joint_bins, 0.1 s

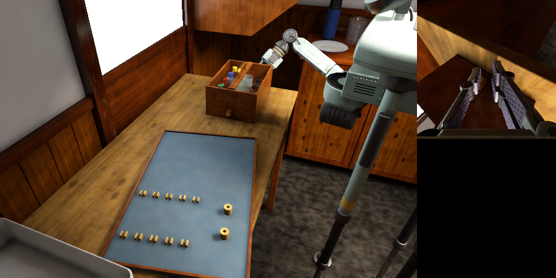R joints 90 76 -65 87 -67 90 67, 678 -298 39, 40 58 -71, -79 -18 -59, 19. Torso joints 584. Base. Camera 120 952 665, 45 -67 -59, -83 -55 -1

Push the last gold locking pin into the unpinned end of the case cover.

131 128 130 127 130 130 126 126 128 128 128 128
